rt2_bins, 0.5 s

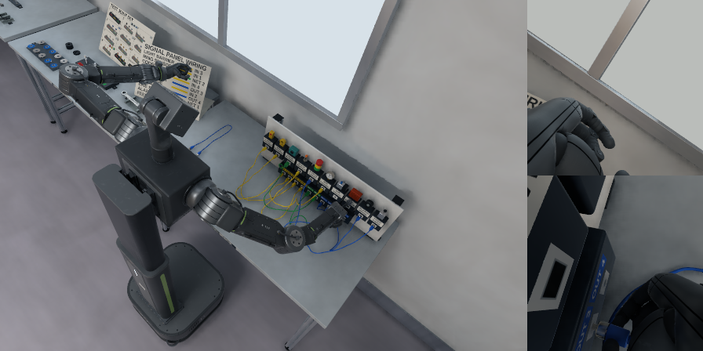R 608 -446 54, 55 57 -61, -6 -71 -71, 2, tips 14 27 90, 15 47 93, 5 37 53, -8 36 47, -18 35 43. L 506 399 390, 56 -79 -26, -82 -58 0, 14, tips 14 -21 91, 14 -58 91, 5 -37 62, -8 -33 56, -18 -33 50. Base. Camera -327 -618 1390, 51 32 -79, 66 -74 13

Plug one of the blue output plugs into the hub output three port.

0 134 128 128 128 128 128 255 128 128 128 128 128 128 128 128 128 128 128 128 128 128 128 128 128 128 128 128 128 210 128 128 128 128 128 128 128 128 128 128 128 128 128 128 128 128 128 128
